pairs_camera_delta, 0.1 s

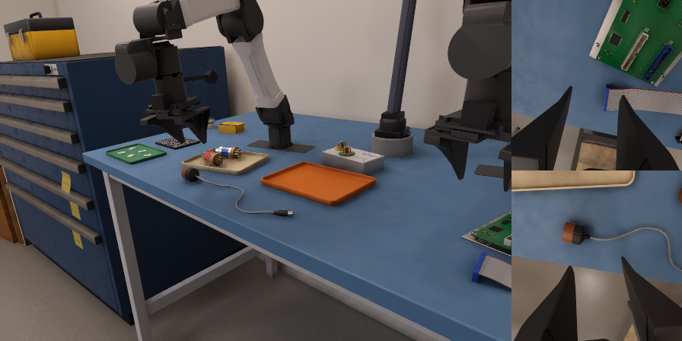R -136 -70 849, 12 92 36, 91 4 -42, 54. L 309 9 529, 0 94 35, 70 25 -67, 54. Camera 308, -7 -94 -33

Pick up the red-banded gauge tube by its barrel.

R: position x=-2 y=+3 z=+4 rotation rx=-0.7 ry=-4.9 rz=-1.8 | L: position x=-25 y=-4 z=+17 rotation rx=+0.8 ry=+5.5 rz=+5.1
